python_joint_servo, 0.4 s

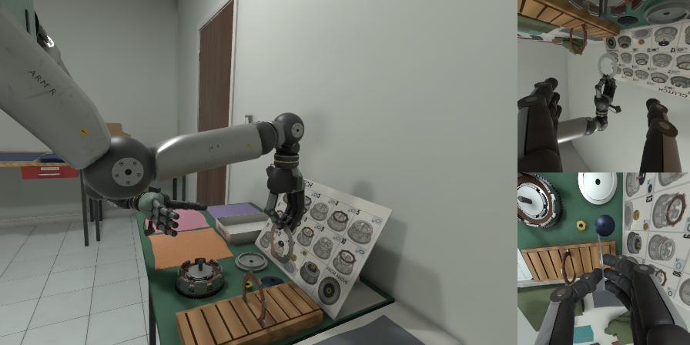R joints 35 -5 -11 72 8 -104 4, 655 -139 210, 5 0 -100, 100 1 5, 0, tips 0 -9 144, 23 6 146, 0 6 146, -23 6 146. L joints 29 46 -101 103 45 2 -49, 457 34 191, 71 -70 -11, 70 71 -1, 126, tips 0 76 145, 23 -74 146, 0 -74 147, -23 -74 147. Torso joints 924. Base. Camera 296 -658 458, 46 86 -19, 89 -46 7
right.servo_j([0.605, -0.079, -0.186, 1.252, 0.132, -1.807, 0.065])
right.gripper.move(0.000)
right.move_thumb(0.000, -0.009, 0.144)
right.move_index(0.023, 0.006, 0.146)
right.move_middle(0.000, 0.006, 0.146)
right.move_ring(-0.023, 0.006, 0.146)
left.servo_j([0.507, 0.801, -1.763, 1.797, 0.794, 0.040, -0.859])
left.gripper.move(0.126)
left.move_thumb(0.000, 0.076, 0.145)
left.move_index(0.023, -0.074, 0.146)
left.move_middle(0.000, -0.074, 0.147)
left.move_ring(-0.023, -0.074, 0.147)
torso.move(0.924)
base.move(0.000, 0.000, 0.000)

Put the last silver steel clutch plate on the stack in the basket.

right.servo_j([0.519, -0.092, -0.270, 1.423, 0.208, -1.886, 0.195])
right.move_thumb(0.000, -0.001, 0.140)
right.move_index(0.023, 0.002, 0.145)
right.move_middle(0.000, 0.003, 0.145)
right.move_ring(-0.023, 0.001, 0.144)
